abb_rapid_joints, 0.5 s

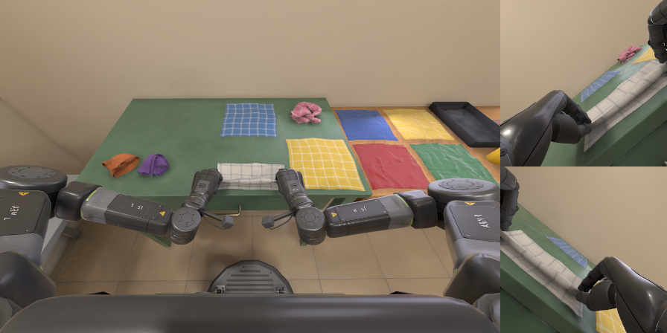R joints 61 44 -110 129 -29 -81 103, 409 -101 888, 58 10 -81, 80 14 58, 0, tips 14 39 125, 17 53 126, 5 53 127, -13 47 122, -28 49 109. L joints 68 44 -119 129 -29 -82 110, 409 112 888, 58 -10 -81, -80 14 -59, 0, tips 15 -41 124, 21 -53 126, 5 -51 125, -13 -47 122, -28 -49 109. Torso joints 331. Base. Head 0 52. Camera 74 0 1415, 60 0 -80, 0 -100 0
T_ROB_R: MoveAbsJ [60.7,44.0,-110.5,128.5,-29.0,-81.1,103.3], vmax, fine, tool0;
T_ROB_R: g_MoveTo 0.0;
T_ROB_R: Set_thumb [13.8,39.0,125.0];
T_ROB_R: Set_index [17.0,53.1,125.7];
T_ROB_R: Set_middle [5.3,53.0,126.7];
T_ROB_R: Set_ring [-12.8,47.1,121.9];
T_ROB_R: Set_little [-27.9,48.8,109.3];
T_ROB_L: MoveAbsJ [68.2,44.0,-119.3,128.9,-28.6,-81.9,109.5], vmax, fine, tool0;
T_ROB_L: g_MoveTo 0.0;
T_ROB_L: Set_thumb [15.2,-41.3,124.5];
T_ROB_L: Set_index [20.7,-52.5,126.2];
T_ROB_L: Set_middle [4.7,-50.6,125.2];
T_ROB_L: Set_ring [-12.6,-47.1,121.7];
T_ROB_L: Set_little [-27.8,-48.9,108.8];
Set_torso [331.4];
Set_base [0.0,0.0,0.0];
Set_head [0.0,51.9];

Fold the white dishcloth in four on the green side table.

T_ROB_R: MoveAbsJ [60.5,44.3,-110.5,128.4,-30.3,-80.9,103.9], vmax, fine, tool0;
T_ROB_R: Set_thumb [19.1,71.4,109.3];
T_ROB_R: Set_index [19.9,35.2,118.0];
T_ROB_R: Set_middle [4.8,42.3,120.9];
T_ROB_R: Set_ring [-12.7,47.9,121.8];
T_ROB_L: MoveAbsJ [68.0,44.1,-119.1,128.5,-29.6,-81.7,110.1], vmax, fine, tool0;
T_ROB_L: Set_thumb [19.2,-71.3,109.0];
T_ROB_L: Set_index [19.3,-32.7,117.3];
T_ROB_L: Set_middle [5.0,-42.2,120.6];
T_ROB_L: Set_ring [-12.6,-47.6,121.7];
Set_base [0.1,0.2,0.0];
